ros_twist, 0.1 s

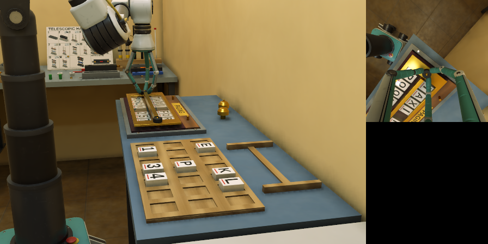R 400 128 43, 0 0 -100, 100 -1 0, 19, tips 0 -16 198, 13 7 198, -11 12 198. Base. Camera 26 -1263 360, 34 90 -29, 94 -35 0

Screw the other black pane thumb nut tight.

twist: {linear: {x: 0.000, y: 0.000, z: 0.000}, angular: {x: 0.00, y: 0.00, z: 0.00}}
gripper: {position: 0.015}
thumb: {thumb_x: 0.000, thumb_y: 0.000, thumb_z: 0.000}
index: {index_x: 0.000, index_y: 0.000, index_z: 0.000}
middle: {middle_x: 0.000, middle_y: 0.000, middle_z: 0.000}
cmd_vel: {linear: {x: 0.000, y: 0.000}, angular: {z: 0.00}}
